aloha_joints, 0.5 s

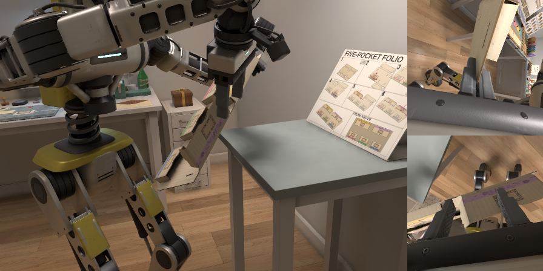R joints 99 15 -82 62 115 -101 43, 487 -27 1044, -27 27 -92, 12 -94 -31, 64. L joints 31 55 -6 116 -64 86 17, 373 183 1049, 5 -85 -52, -51 -47 72, 1. Torso joints 372. Camera 817 -555 1191, -57 75 -33, 81 59 -6
[0.539, 0.959, -0.099, 2.031, -1.115, 1.507, 0.302, 0.01, 1.721, 0.255, -1.429, 1.074, 2.012, -1.757, 0.754, 0.58, 0.372]

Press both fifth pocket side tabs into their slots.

[0.546, 0.961, -0.107, 2.033, -1.121, 1.504, 0.319, 0.00, 1.711, 0.293, -1.423, 1.175, 2.006, -1.727, 0.802, 0.58, 0.372]
